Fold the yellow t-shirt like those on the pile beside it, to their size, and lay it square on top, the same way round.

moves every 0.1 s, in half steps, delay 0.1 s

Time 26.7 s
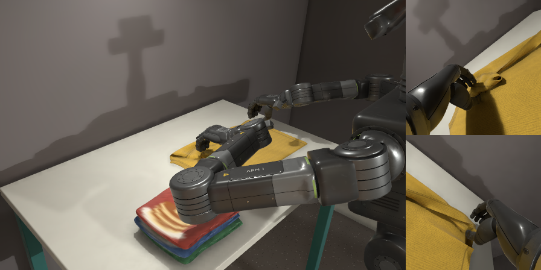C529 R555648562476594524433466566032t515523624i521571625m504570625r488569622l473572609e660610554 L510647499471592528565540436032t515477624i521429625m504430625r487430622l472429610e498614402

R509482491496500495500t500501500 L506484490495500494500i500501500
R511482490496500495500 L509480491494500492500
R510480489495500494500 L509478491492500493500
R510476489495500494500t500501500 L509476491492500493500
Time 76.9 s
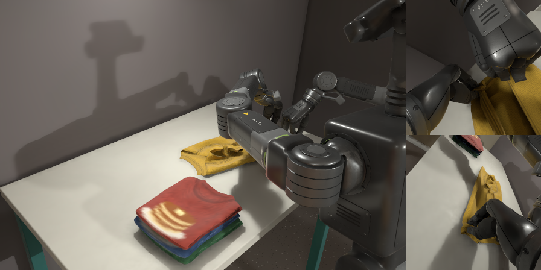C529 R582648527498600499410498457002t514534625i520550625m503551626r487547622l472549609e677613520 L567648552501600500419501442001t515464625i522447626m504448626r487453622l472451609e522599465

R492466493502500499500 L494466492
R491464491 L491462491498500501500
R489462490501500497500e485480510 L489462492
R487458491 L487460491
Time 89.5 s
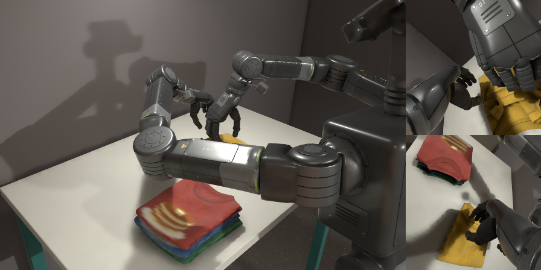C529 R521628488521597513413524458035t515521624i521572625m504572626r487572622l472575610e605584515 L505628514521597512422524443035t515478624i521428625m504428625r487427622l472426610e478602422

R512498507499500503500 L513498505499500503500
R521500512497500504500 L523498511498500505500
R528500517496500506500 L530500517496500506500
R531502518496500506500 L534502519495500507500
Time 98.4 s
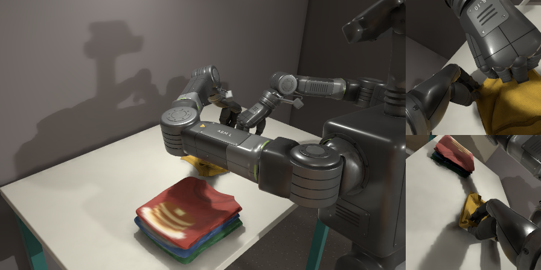C529 R540641501494600497412494454004t513535624i521555625m504555625r487551622l473551610e639604527 L525641526495600497417494445000t517467625i525452625m503451625r487453622l473451609e489598441

R492462493503500496500e480470501 L491460491e495480494
R489462492503500496500e479468499 L489462492501500497500e494480492
R487462491503500496500 L487462491501500497500
R486464489501500497500 L486466489503500496500
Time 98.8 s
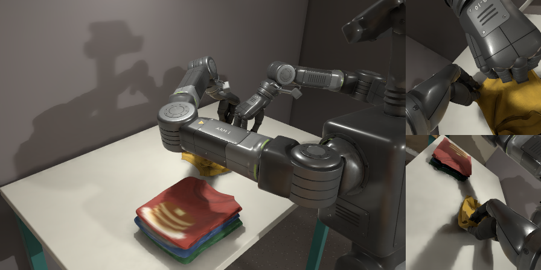C529 R538633500497600499412497454004t513535624i521555625m504555625r487551622l473551610e635598527 L523633525497600498417496445000t517467625i525452625m503451625r487453622l473451609e488594440

R486468489501500497500 L487468491503500496500
R489472490 L489470490
R491476491502500499500 L489474492501500497500
R493480495502500499500 L492480493
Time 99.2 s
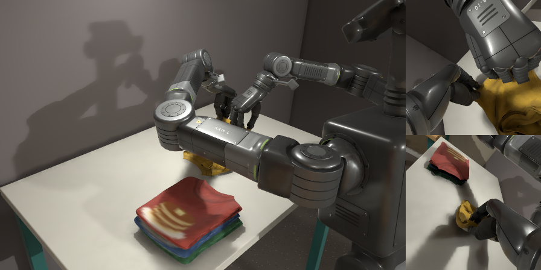C529 R535626498499600499412499453004t513535624i521555625m504555625r487551622l473551610e630594526 L520626523499600499417499445000t517467625i525452625m503451625r487453622l473451609e486592438

R496486495
L501496497
L502498499
hold
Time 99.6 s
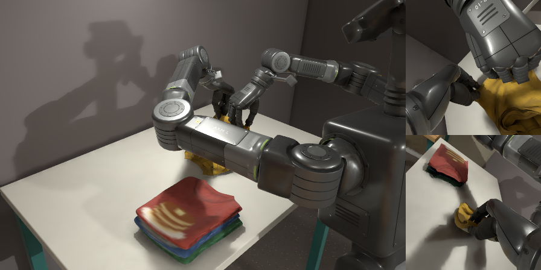C529 R533624497500600500412500453004t513535624i521555625m504555625r487551622l473551610e628592526 L518624522500600500417500445000t517467625i525452625m503451625r487453622l473451609e486591437

hold
hold
hold
hold
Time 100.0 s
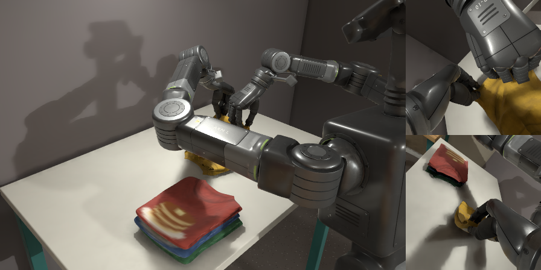C529 R533624497500600500412500453004t513535624i521555625m504555625r487551622l473551610e628592526 L518624522500600500417500445000t517467625i525452625m503451625r487453622l473451609e486591437

hold
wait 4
R499490498 L498490496
R496482495501500497500 L495482494502500499500
R492476493 L492474493
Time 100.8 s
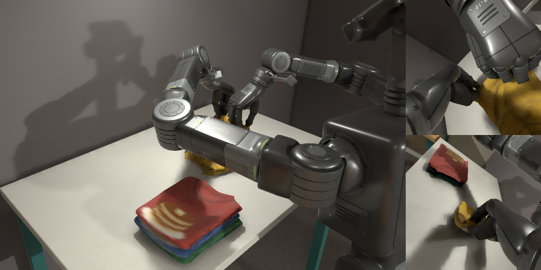C529 R533624497500600500412500453004t513535624i521555625m504555625r487551622l473551610e628592526 L518624522500600499417500445000t517467625i525452625m503451625r487453622l473451609e486591437

R491474491 L491472491
R490468489 L490468489501500497500
R491466486502500499500 L489466487
R491464486 L489464487
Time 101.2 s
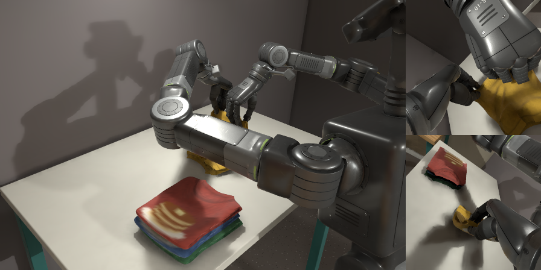C529 R531618495501600500412501453004t513535624i521555625m504555625r487551622l473551610e624589524 L516618520501600501417501445000t517467625i525452625m503451625r487453622l473451609e485589436

R490460485501500497500 L491462486
R490458485 L490458485502500499500e496478491
R490458485501500497500 L490456485501500497500
R492458484e481464487 L492456484501500497500
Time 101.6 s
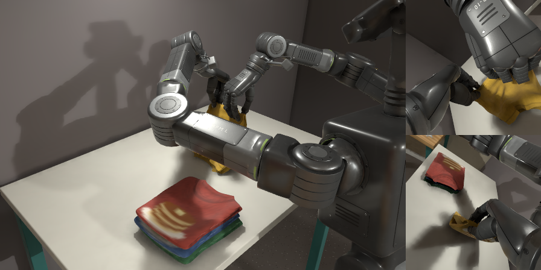C529 R528610492502600501412503453004t513535624i521555625m504555625r487551622l473551610e619582522 L513610518502600501417503445000t517467625i525452625m503451625r487453622l473451609e483585433

R492456484504500498500e482464486 L494456483501500497500
R494456483 L495454480
R495456480501502497500 L495456480501500497500
R499456479501500497500 L497458479
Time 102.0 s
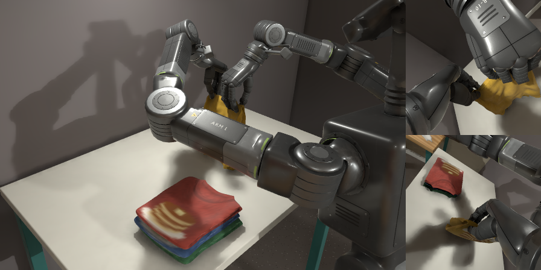C529 R527602490504600503412504453004t513535624i521555625m504555625r487551622l473551610e616577520 L512602514504600502417504445000t517467625i525452625m503451625r487453622l473451609e483582431

R500458478501500497500 L499460479501500497500
R503462479 L503460479
R505464482502500499500 L507464481501500497500
R507466481502500499500 L507466483
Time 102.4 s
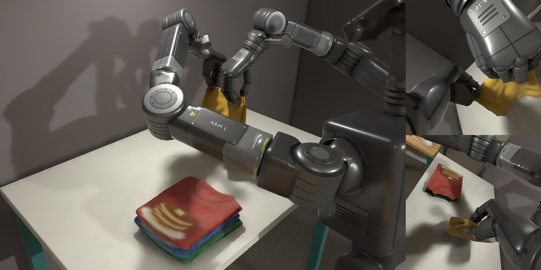C529 R526594485506600503412506453004t513535624i521555625m504555625r487551622l473551610e613572517 L511594510506600503417506445000t517467625i525452625m503451625r487453622l473451609e482580429

R508470480501500497500 L507470483502500499500
R509474482 L508472480502500499500
R510476484 L509476482
R510478484502500499500 L510478484
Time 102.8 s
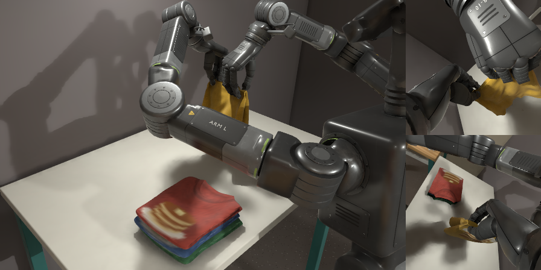C529 R527588482507600504412508453004t513535624i521555625m504555625r487551622l473551610e612568515 L512589507507600504417508445000t517467625i525452625m503451625r487453622l473451609e481578427

R508480485 L509480487
R509482487 L507484488
R508486489e502486499 L508486489502500499500e497490490
Le498494496
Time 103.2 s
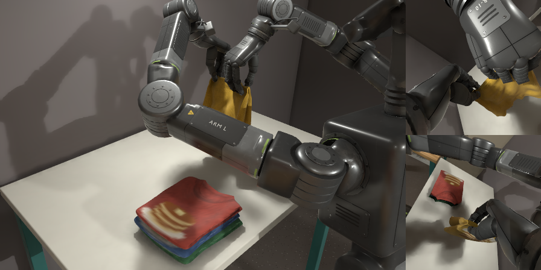C529 R528584479507600505412509453004t513535624i521555625m504555625r487551622l473551610e612564514 L513585504507600504417508445000t517467625i525452625m503451625r487453622l473451609e480576425

hold
hold
hold
hold
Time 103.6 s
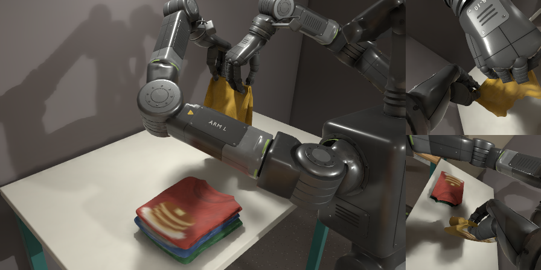C529 R529584479507600505412509453004t513535624i521555625m504555625r487551622l473551610e612564514 L514584504507600505417509445000t517467625i525452625m503451625r487453622l473451609e480576425

hold
hold
R504498498
hold
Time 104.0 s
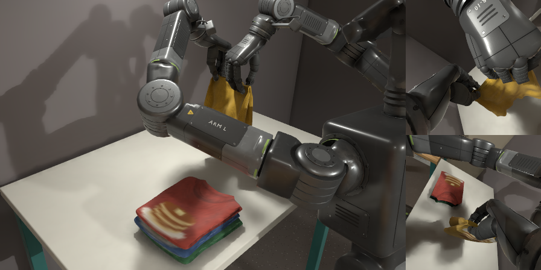C529 R529584478507600505412509453004t513535624i521555625m504555625r487551622l473551610e612564514 L514584503507600505417509445000t517467625i525452625m503451625r487453622l473451609e480576425

hold
hold
hold
hold
